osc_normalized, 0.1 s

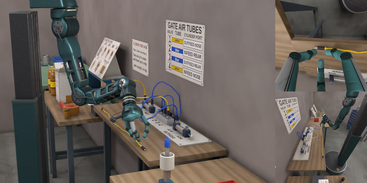R 428 -251 62, 30 -4 -95, 19 98 2, 28, tips 0 -22 152, 19 11 152, -19 11 152. Base. Camera 398 -2044 697, 1 97 -23, 100 -1 -1

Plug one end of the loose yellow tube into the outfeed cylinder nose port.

[0.012, -0.001, -0.036, 0.016, 0.095, 0.000, 0.62, 0.000, 0.000, 0.000, 0.000, 0.000, 0.000, 0.000, 0.000, 0.000, 0.000, 0.000, 0.000]
